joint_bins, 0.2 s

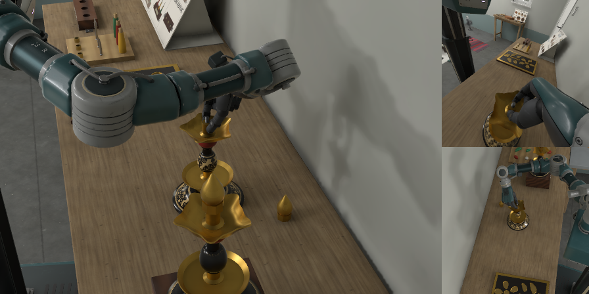R joints 74 49 -78 79 123 -96 -65, 468 -185 197, -38 -7 -92, -24 97 3, 6, tips 16 32 124, 15 61 126, 7 45 63, -10 43 56, -22 42 51. Torso joints 723. Base. Camera 402 -1246 888, 7 81 -58, 100 -8 0

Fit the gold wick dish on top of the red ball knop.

128 128 128 129 128 128 128 18 127 113 133 125 143 133 128 128 128 128 128 128 128 128 128 128 128 128 128
